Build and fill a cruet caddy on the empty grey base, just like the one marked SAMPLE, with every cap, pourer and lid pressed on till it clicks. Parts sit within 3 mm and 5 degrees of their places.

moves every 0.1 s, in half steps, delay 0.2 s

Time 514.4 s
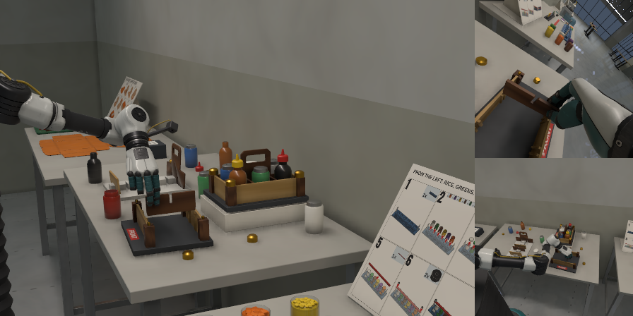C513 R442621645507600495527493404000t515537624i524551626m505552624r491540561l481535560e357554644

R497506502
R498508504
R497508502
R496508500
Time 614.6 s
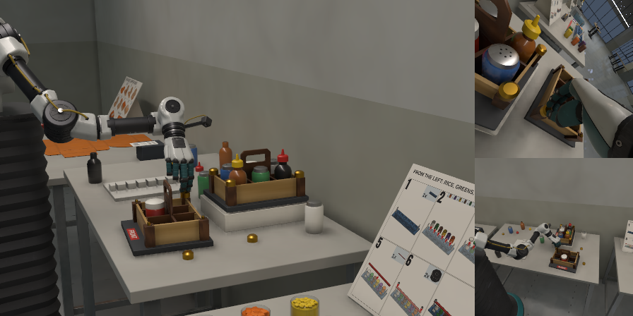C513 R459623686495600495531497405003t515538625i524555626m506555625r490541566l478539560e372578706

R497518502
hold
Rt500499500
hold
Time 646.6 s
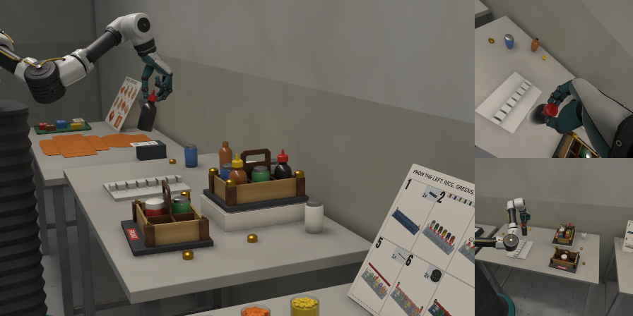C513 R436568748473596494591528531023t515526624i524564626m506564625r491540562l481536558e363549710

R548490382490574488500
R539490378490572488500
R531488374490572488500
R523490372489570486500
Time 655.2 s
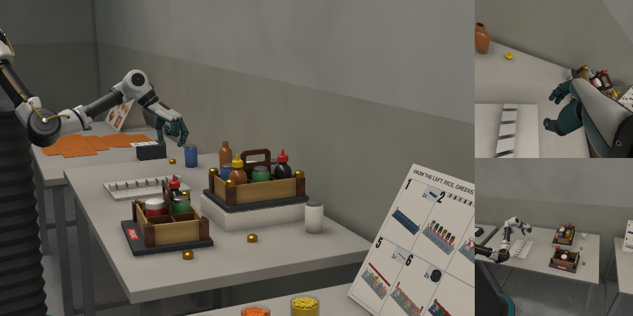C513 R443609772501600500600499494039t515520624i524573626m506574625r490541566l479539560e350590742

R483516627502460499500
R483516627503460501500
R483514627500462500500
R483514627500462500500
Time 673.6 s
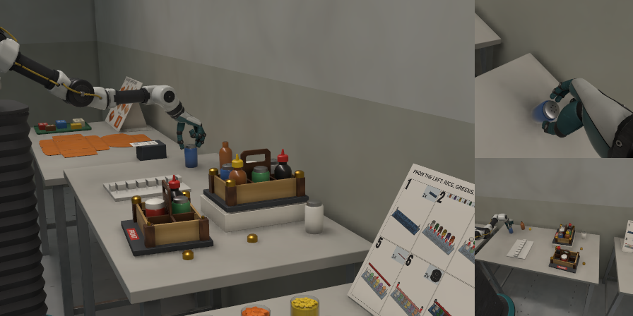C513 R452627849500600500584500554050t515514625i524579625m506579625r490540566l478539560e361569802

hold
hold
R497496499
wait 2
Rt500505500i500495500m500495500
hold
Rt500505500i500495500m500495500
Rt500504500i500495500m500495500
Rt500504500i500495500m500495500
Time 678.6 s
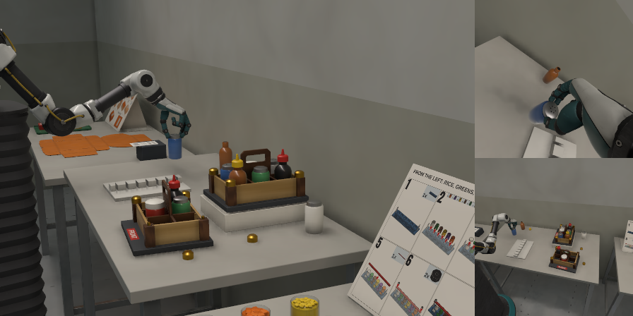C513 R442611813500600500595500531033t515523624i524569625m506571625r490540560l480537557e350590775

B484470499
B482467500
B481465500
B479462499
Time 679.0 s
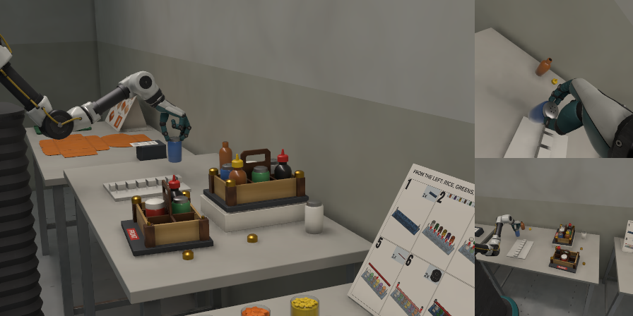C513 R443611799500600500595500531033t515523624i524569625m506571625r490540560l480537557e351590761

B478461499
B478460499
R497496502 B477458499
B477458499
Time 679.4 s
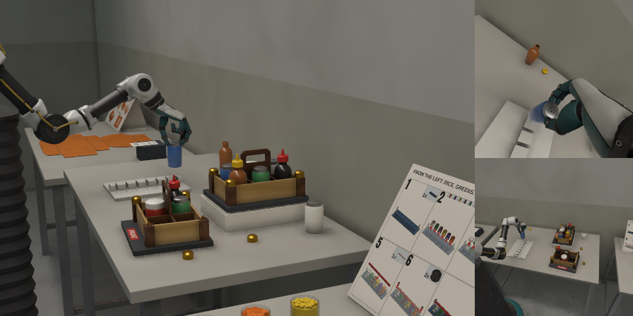C513 R444611779500600500595500531033t515523624i524569625m506571625r490540560l480537557e352590742

B478459499
B478460499
B479462500
B480465500
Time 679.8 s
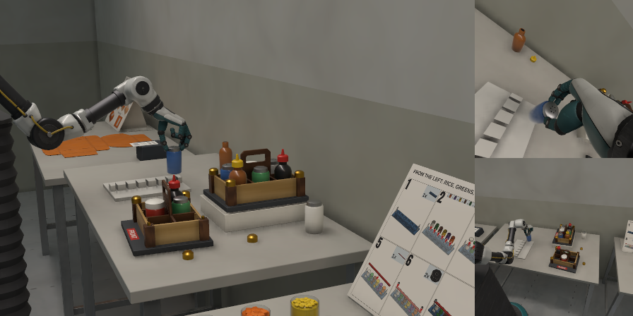C513 R446611758500600500595500530033t515523624i524569625m506571625r490540560l480537557e354590721

B481466499
B483469499
B485472500
B487476500
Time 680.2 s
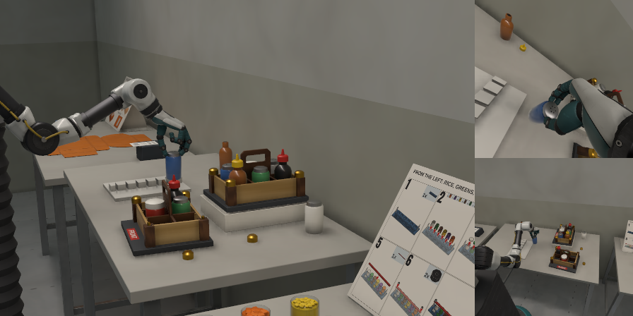C513 R447611740500600500595500530033t515523624i524569625m506571625r490540560l480537557e355590704

B489480499
B492485499
B494489500
B497494500
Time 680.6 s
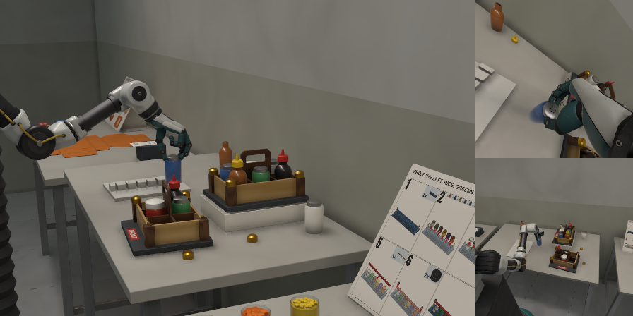C513 R448611728500600500595500530033t515523624i524569625m506571625r490540560l480537557e355590694

hold
hold
R498462501
R498424497
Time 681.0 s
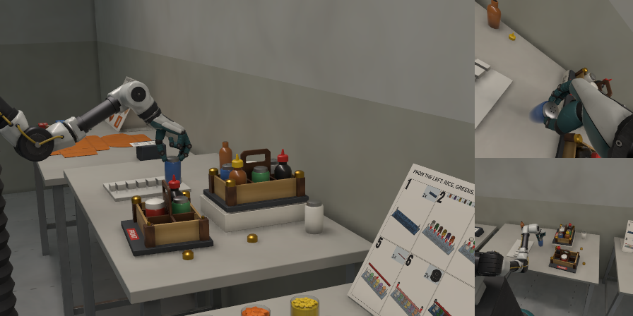C513 R448611726500600500595500530033t515523624i524569625m506571625r490540560l480537557e355590692

R502390489500504500500
R504378476500508500500
R516382450500518500500
R525402423500526500500
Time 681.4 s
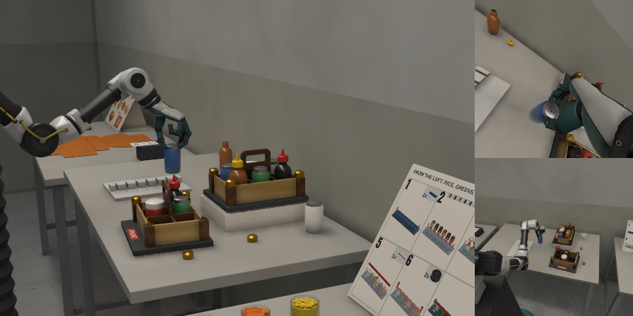C513 R449594725500600500596500528033t515523624i524569625m506571625r490540560l480537557e362584693

R533428399500536500500
R536448385500540500500
R533460377498542501500
R527464374498544501500
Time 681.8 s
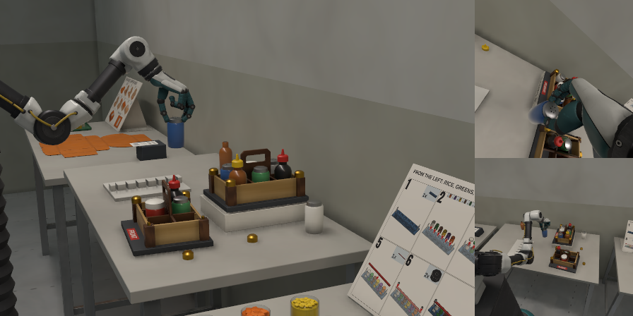C513 R455576707500600500600500507033t515523624i524569625m506571625r490540560l480537557e372577683

R511472375499546498500
R492478372499546498500
R475484371499546498500
R462492373500544500500
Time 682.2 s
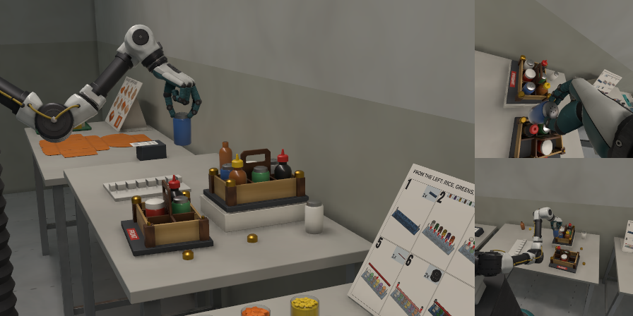C513 R460571680500600500597500475033t515523624i524569625m506571625r490540560l480537557e376573665

R455506377500542500500
R455522384500540500500
R464556409498534501500
R475590438498524501500
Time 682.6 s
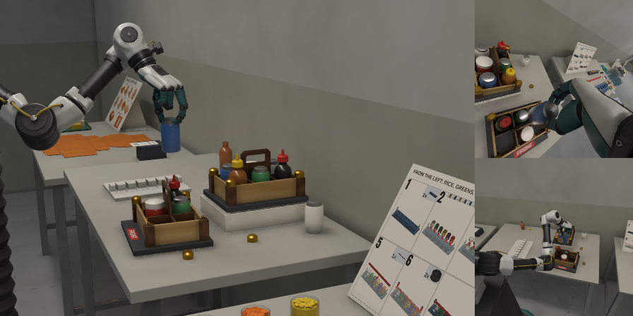C513 R452571653501600500584500445033t515523624i524569625m506571625r490540560l480537557e369569635

R486616471500512500500
R495620492
R498608501
R499580503
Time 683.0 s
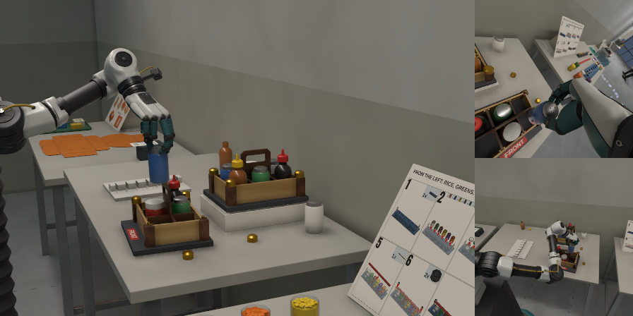C513 R448592641500600500575500433033t515523624i524569625m506571625r490540560l480537557e358571624

R499540503500500500500
R497512502
hold
hold
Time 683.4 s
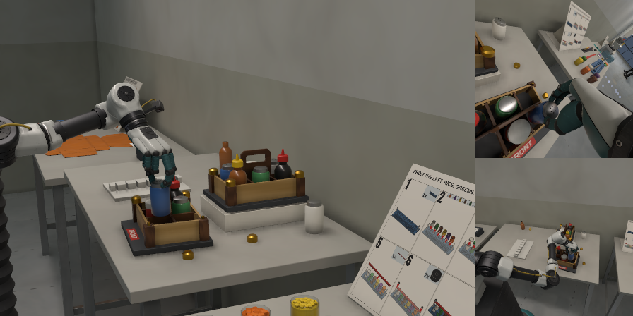C513 R448607641500600500575500433033t515523624i524569625m506571625r490540560l480537557e355576627

R498494501
hold
R501494502
hold
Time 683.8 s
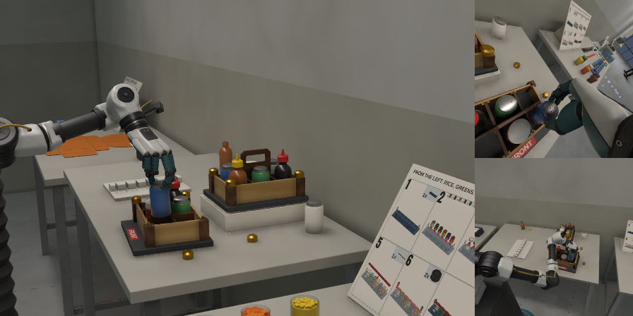C513 R448607641500600500575500433033t515523624i524569625m506571625r490540560l480537557e355576627

hold
R498496501
hold
hold
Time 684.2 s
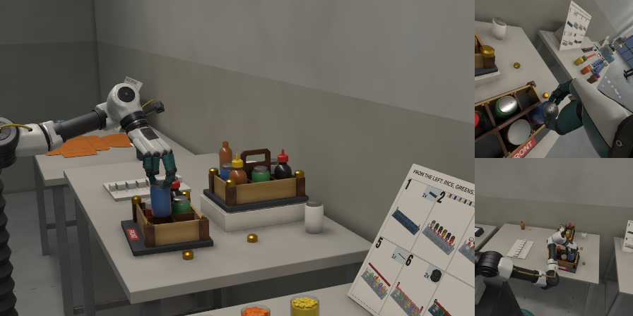C513 R448607641500600500575500433033t515523624i524569625m506571625r490540560l480537557e355576627

R497498492496500500500
R496498486491500501500
R496498490
R496498498
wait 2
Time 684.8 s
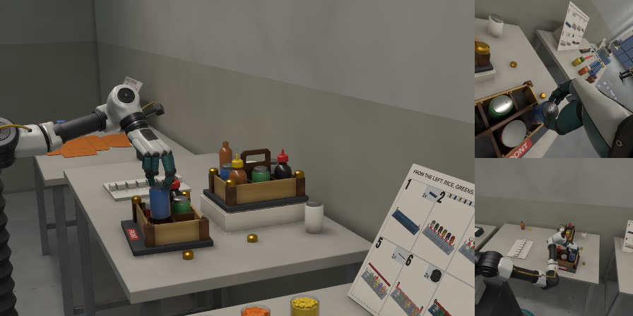C513 R448607639499600496575498434033t515523624i524569625m506571625r490540560l480537557e355576627

R498516504498500501500
R498538504
R498552504497500499500
R498550501
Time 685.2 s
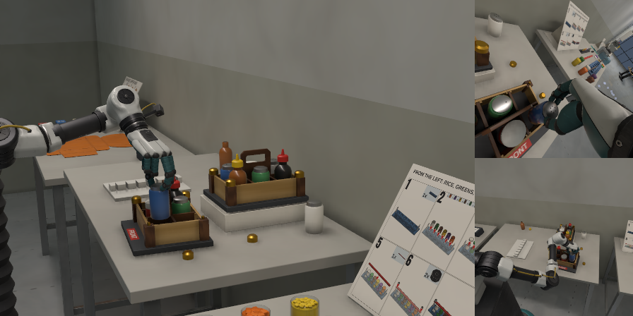C513 R447610639499600496575498434033t515523624i524569625m506571625r490540560l480537557e354579629

R497540502
R497524502
R498510501
R498500501
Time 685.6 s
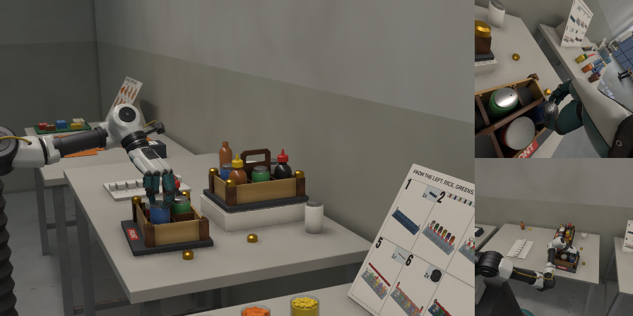C513 R447621639499600494575497434033t515523624i524569625m506571625r490540560l480537557e352583633

hold
hold
R498500501
R498506501
hold
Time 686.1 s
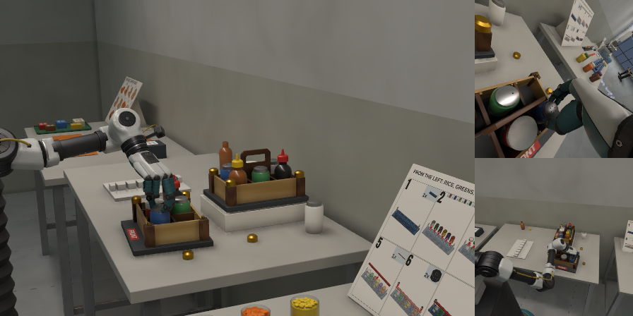C513 R447622639499600495575497434033t515523624i524569625m506571625r490540560l480537557e352584633

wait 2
Rt500506499i500497499m500497499l500499501
Rt501500500i500499500m500499500l500500501
Rt500498500i500502500m500502500l500501500
Rt500496500i500504500m500504500l500501500
Rt500494500i500507500m500507500r500500502
Rm500505500l500500501
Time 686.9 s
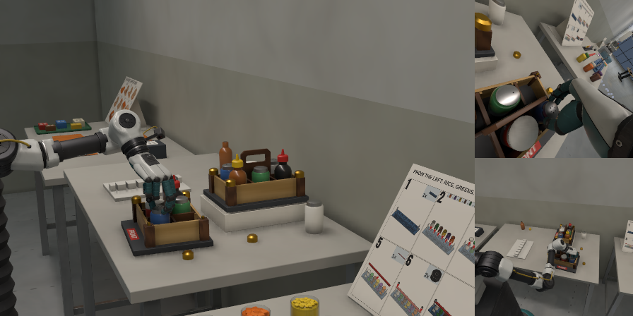C513 R447623639499600495575497434036t516521625i524571626m506572625r490540559l480538557e352584633

Rt500498500m500502500
Ri500501500r500500502l500501501
hold
Rr500500502l500501501
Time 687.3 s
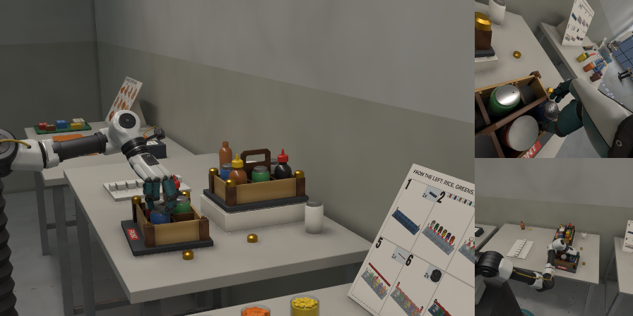C513 R447623639499600495575497434046t515516625i524577625m506577625r490540563l479539559e351584633

Rr500500502
hold
Rr500500502
R498488501
R498468501r500500502
R498442501
R498414501
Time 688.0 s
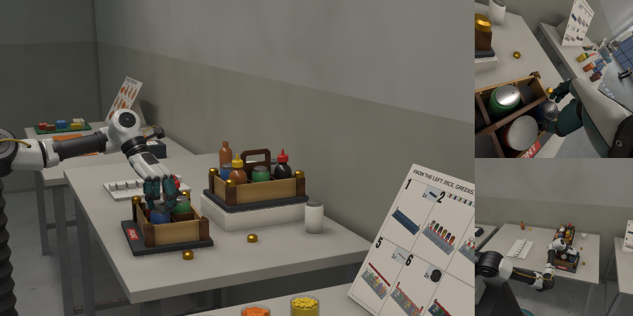C513 R447620639500600495575497434046t515516625i524577625m506577625r491540565l479539559e352583632

R514422481501484502500
R540464451504458502500
R558512430506444501500
R558550428507442500500
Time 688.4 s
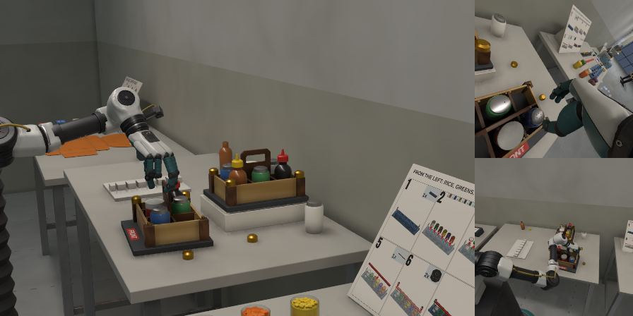C513 R451608634499600495583498445046t515516625i524577625m506577625r491540566l479539559e355571621

R552574436506448498500
R545578448503458498500
R536578460502466499500
R518574479501480497500
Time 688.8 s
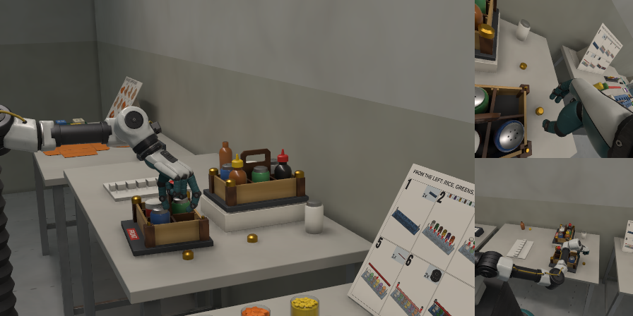C513 R463621620499600500598501479046t515516625i524577625m506577625r491540566l479539559e358568622

R502564496
R496538500499498498500
hold
R497498502
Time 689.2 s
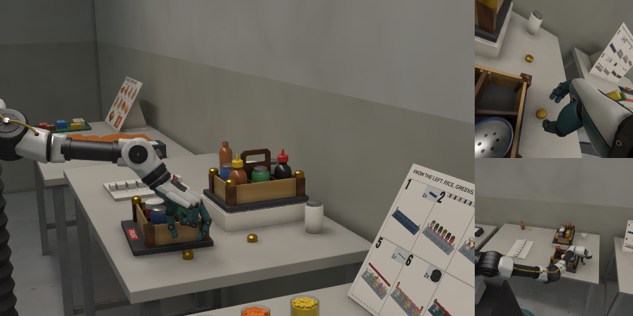C513 R466634617500600500599500488046t515516625i524577625m506577625r491540566l479539559e362573630

hold
hold
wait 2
R496496500
hold
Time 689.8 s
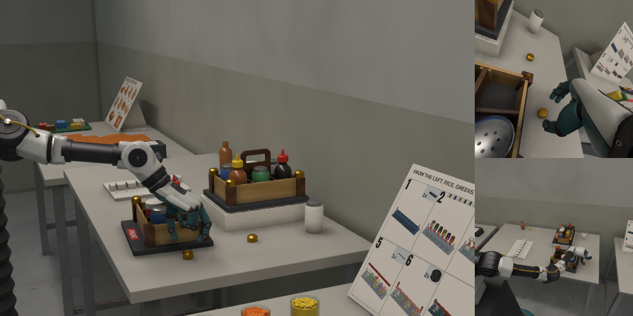C513 R466635617500600500599500488046t515516625i524577625m506577625r491540566l479539559e362573630

hold
R497498502t500501500i500499500m500499500
R497518502t500503500i500498500m500498500
R497538502t500510499i499495500m500496499r500500498l500500499
R497542502t500504500i500498500m500498500r499500500l500500501
R497534502t500510498i500495499m500495499r500500498l500501499
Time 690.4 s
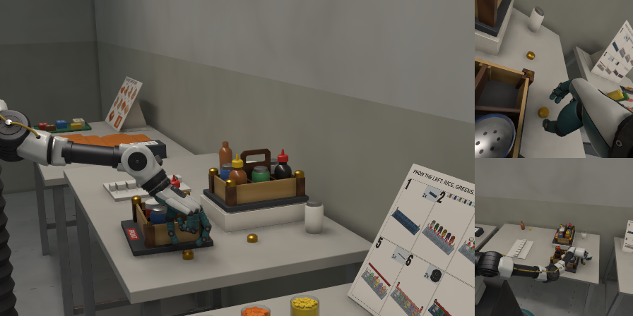C513 R465639617500600500599500488040t516520624i524575625m506575625r491540566l479539559e363574633

R497520502t499497500i501500500m500499500r500500501l500500501
hold
hold
Ri500501500
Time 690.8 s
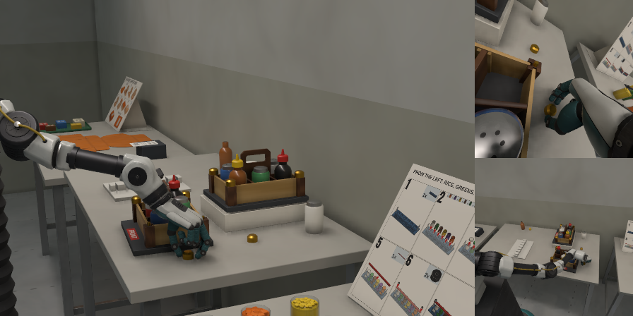C513 R466645617500600500599500488035t515523624i524573625m506572625r490540566l479539559e366575638

hold
hold
R495494503
hold
hold
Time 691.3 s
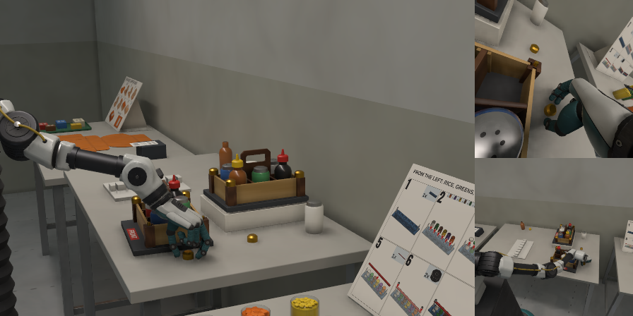C513 R466645617500600500599500488038t515520624i524574625m506573625r490540566l478539560e365575638

hold
Rt500505500i500495500m500496500
hold
Ri500495500m500496500
Rt500504500i500495500m500496500
Ri500495500m500496500
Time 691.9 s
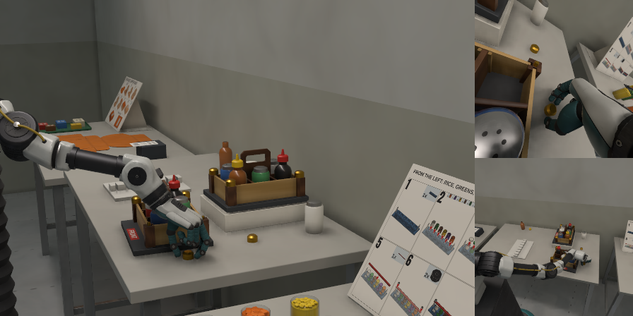C513 R465645617500600500599500488030t515524624i524569625m506569625r490540566l478539560e365575638

Rt500503500i500495500m500496500
Rt500504500i499495500m500496500
Rt500499500i499499500m500496500
Rt501502500i499498500m500499500
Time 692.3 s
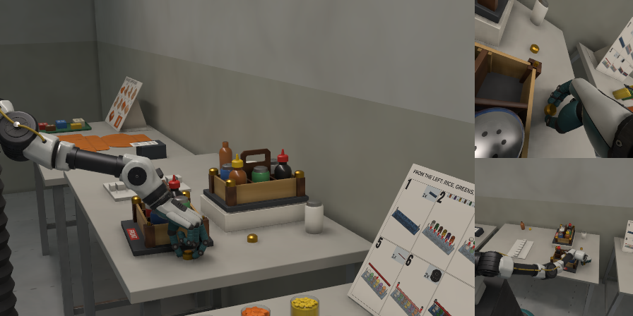C513 R465645617500600500599500488023t515527624i524564626m506565625r490540566l478539560e365575638

Rt501509498i499496499m500498499r500500498l500500498
Rt501515496i499493498m500496498r500500497l501500497
Rt501512497i500495498m500497498
Rt501512497i499493498m500495498r500500497l501501497
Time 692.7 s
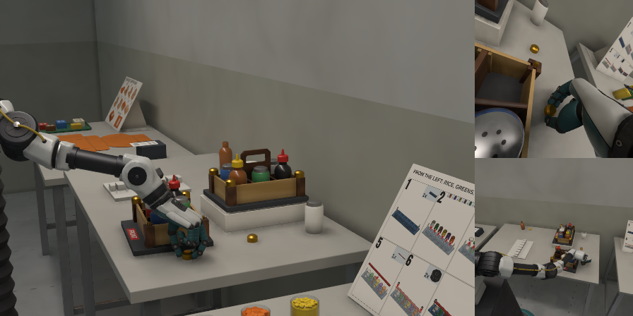C513 R465645617500600500599500488021t515528624i523563626m506564625r490540565l478539559e365575638

R495482503m500494498r500500497
R495458503i499492498r500500497l501500498
R498428508500502500500t501512497r500500497l500500498
R503402519500508500500t501514497m499494498l500500498
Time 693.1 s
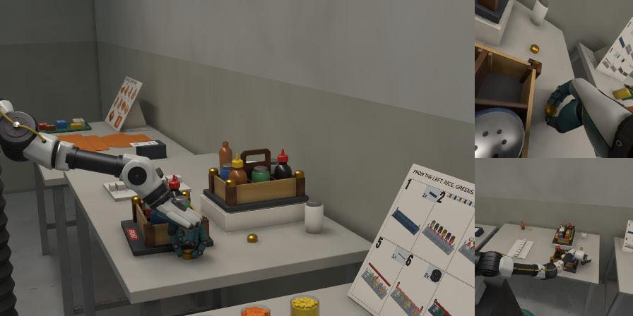C513 R465643618500600500599500488020t515528624i524563626m507564625r490540561l479540555e363575635

R514396545500516500500t501515496r500501497l500500498
R529410579500528500500t502516495i498492497m499493497l500501498
R534444592500532500500
R531480580500528500500r499501499
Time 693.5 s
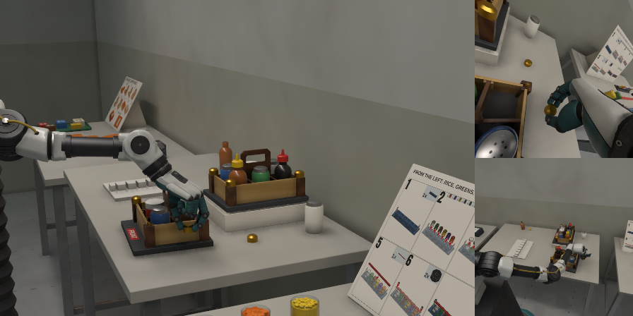C513 R468624624500600500598500479020t514529624i524562626m506564625r491540558l479540553e364573633

R520504554501518502500r499501499l500501499
R506504525
hold
Rm500493498r500501499
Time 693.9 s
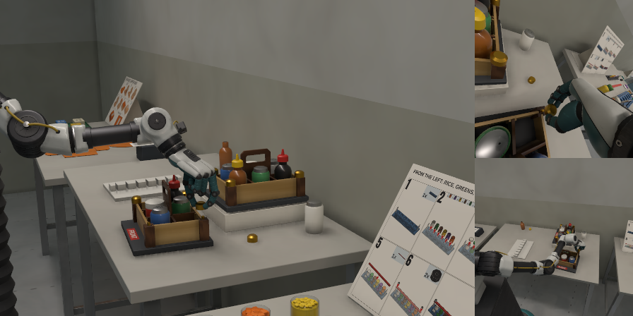C513 R474620638500600500593500463019t515529624i524563625m506563625r490541557l478541551e370575647

hold
hold
hold
R499496503
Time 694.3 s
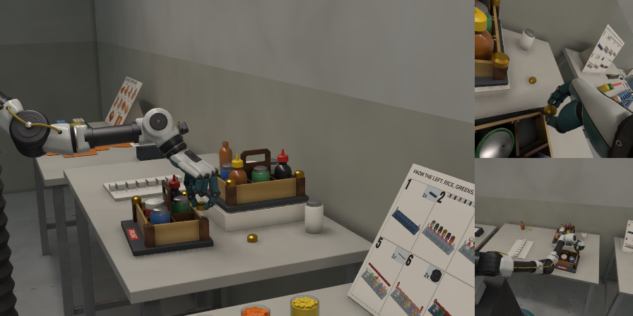C513 R474620638500600500593500463019t515529624i524563625m506564625r490542556l478541551e370575647

hold
hold
hold
R497506502497500499500
